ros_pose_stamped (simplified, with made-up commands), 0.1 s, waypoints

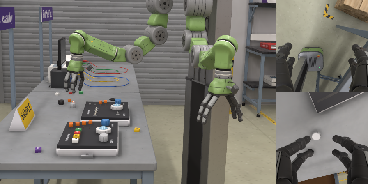R 555 -179 103, 9 -7 -99, 66 75 0, 48, tips 19 -32 147, 18 31 147, -18 32 147, -18 -32 146. L 213 616 127, 0 -1 -100, 100 -5 0, 126, tips 18 74 147, 18 -74 147, -18 -74 147, -18 74 147. Base. Camera 1051 1829 518, -38 -90 -20, -92 39 2
right_pose: {position: {x: 0.5547, y: -0.1791, z: 0.1025}, orientation: {x: 0.353, y: 0.934, z: -0.018, w: 0.053}}
right_gripper: {position: 0.0477}
right_thumb: {thumb_x: 0.0186, thumb_y: -0.0323, thumb_z: 0.1470}
right_index: {index_x: 0.0184, index_y: 0.0315, index_z: 0.1465}
right_middle: {middle_x: -0.0184, middle_y: 0.0321, middle_z: 0.1465}
right_ring: {ring_x: -0.0184, ring_y: -0.0320, ring_z: 0.1465}
left_pose: {position: {x: 0.2131, y: 0.6157, z: 0.1273}, orientation: {x: 0.724, y: 0.690, z: -0.001, w: 0.003}}
left_gripper: {position: 0.1261}
left_thumb: {thumb_x: 0.0184, thumb_y: 0.0740, thumb_z: 0.1466}
left_index: {index_x: 0.0184, index_y: -0.0741, index_z: 0.1465}
left_middle: {middle_x: -0.0184, middle_y: -0.0741, middle_z: 0.1465}
left_ring: {ring_x: -0.0184, ring_y: 0.0741, ring_z: 0.1465}
base: {forward: 0.0000, left: 0.0000, turn_left: 0.000}

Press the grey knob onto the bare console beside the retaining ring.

right_pose: {position: {x: 0.5637, y: -0.2151, z: 0.0578}, orientation: {x: 0.328, y: 0.942, z: -0.023, w: 0.065}}
right_gripper: {position: 0.0481}
right_index: {index_x: 0.0184, index_y: 0.0318, index_z: 0.1466}
right_middle: {middle_x: -0.0184, middle_y: 0.0325, middle_z: 0.1468}
right_ring: {ring_x: -0.0184, ring_y: -0.0324, ring_z: 0.1467}
left_pose: {position: {x: 0.2131, y: 0.6156, z: 0.1273}, orientation: {x: 0.727, y: 0.686, z: 0.000, w: 0.002}}
base: {forward: 0.0005, left: -0.0001, turn_left: 0.001}
